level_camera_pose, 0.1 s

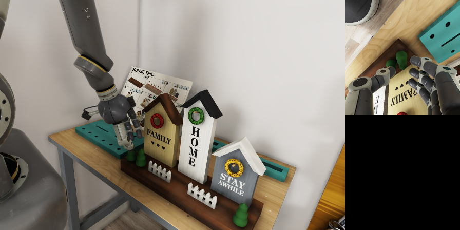R -117 369 651, 33 93 17, -13 -13 98, 32, tips 0 -29 175, 30 26 178, 0 26 178, -30 26 178. Base. Camera 492, 3 38 93, 100 -8 0
R471592413533593517487487598032t500500500i500500500m500500500r500500500 B500500500

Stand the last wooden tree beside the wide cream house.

R469589414533593517487487598032t500499500i500499500
